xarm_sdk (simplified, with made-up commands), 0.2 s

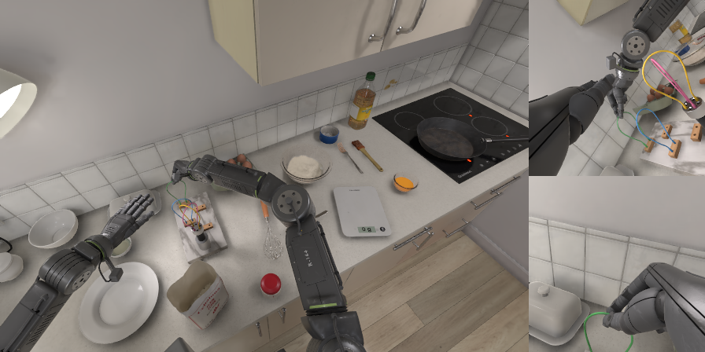R 746 -56 168, 18 57 -81, 98 -6 17, 0, tips 13 33 105, 14 44 106, 5 37 60, -8 34 53, -18 33 49. L 559 62 222, 34 -33 -88, -62 62 -47, 25, tips 47 -87 62, 23 -121 81, 3 -129 86, -15 -122 82, -33 -101 75. Base. Camera 78 -89 836, 60 -28 -75, -46 -89 -4
right.set_servo_cartesian([745.6, -55.6, 167.5, 167.8, -34.4, 93.7])
right.set_gripper_position(0)
right.move_thumb(12.7, 32.8, 105.4)
right.move_index(14.0, 44.0, 105.7)
right.move_middle(5.3, 36.9, 60.0)
right.move_ring(-8.2, 34.1, 53.4)
right.move_little(-17.9, 33.3, 48.7)
left.set_servo_cartesian([558.5, 62.0, 222.1, -151.7, 0.0, -134.9])
left.set_gripper_position(261)
left.move_thumb(46.9, -87.4, 62.2)
left.move_index(22.6, -120.8, 80.8)
left.move_middle(3.1, -128.7, 86.0)
left.move_ring(-14.6, -121.6, 81.7)
left.move_little(-33.2, -100.9, 74.6)
base.move(0.0, 0.0, 0.0)

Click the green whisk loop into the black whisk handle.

right.set_servo_cartesian([742.8, -55.3, 201.2, 167.8, -34.4, 93.7])
right.move_thumb(13.3, 37.5, 104.1)
right.move_index(14.1, 44.2, 104.7)
right.move_middle(5.3, 36.9, 59.9)
right.move_ring(-8.2, 34.2, 53.2)
right.move_little(-17.8, 33.2, 48.8)
left.move_thumb(46.2, -88.0, 62.4)
left.move_index(22.7, -121.1, 80.2)
left.move_middle(3.2, -128.8, 85.9)
left.move_ring(-14.5, -121.1, 82.5)
left.move_little(-33.4, -101.9, 72.4)
